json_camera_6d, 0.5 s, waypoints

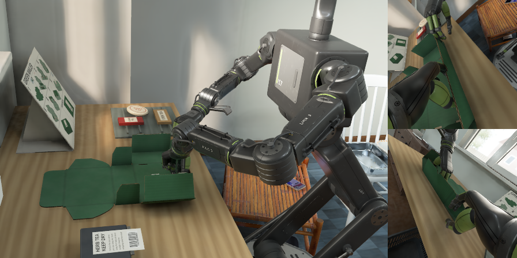R -38 61 1529, -30 95 6, -48 -10 -87, 29, tips 16 28 123, 23 72 125, 7 72 124, -10 41 65, -21 39 58. L -45 161 1344, -5 95 32, 29 32 -90, 63, tips 15 -8 124, 23 -84 125, 6 -87 125, -10 -40 66, -21 -39 59. Base. Camera 739, 7 -90 -42
{"right": {"position": [-0.038, 0.061, 1.529], "rotation": [0.825, 0.287, -0.487, -0.481, -0.099, -0.871], "gripper": 0.029, "thumb": [0.016, 0.028, 0.123], "index": [0.023, 0.072, 0.125], "middle": [0.007, 0.072, 0.124], "ring": [-0.010, 0.041, 0.065], "little": [-0.021, 0.039, 0.058]}, "left": {"position": [-0.045, 0.161, 1.344], "rotation": [0.956, -0.051, 0.291, 0.291, 0.322, -0.901], "gripper": 0.063, "thumb": [0.015, -0.008, 0.124], "index": [0.023, -0.084, 0.125], "middle": [0.006, -0.087, 0.125], "ring": [-0.010, -0.040, 0.066], "little": [-0.021, -0.039, 0.059]}, "base": [0.000, 0.000, 0.000]}

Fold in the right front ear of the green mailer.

{"right": {"position": [-0.070, 0.067, 1.493], "rotation": [0.635, 0.365, -0.681, -0.690, -0.127, -0.712], "gripper": 0.048, "thumb": [0.015, 0.016, 0.124], "index": [0.023, 0.077, 0.125], "middle": [0.006, 0.080, 0.126], "ring": [-0.010, 0.041, 0.066], "little": [-0.021, 0.039, 0.059]}, "left": {"position": [-0.043, 0.177, 1.348], "rotation": [0.955, -0.058, 0.290, 0.295, 0.278, -0.914], "gripper": 0.073, "thumb": [0.015, -0.008, 0.124], "index": [0.023, -0.100, 0.124], "middle": [0.006, -0.090, 0.126], "ring": [-0.010, -0.041, 0.065], "little": [-0.021, -0.039, 0.059]}, "base": [0.000, 0.000, 0.000]}
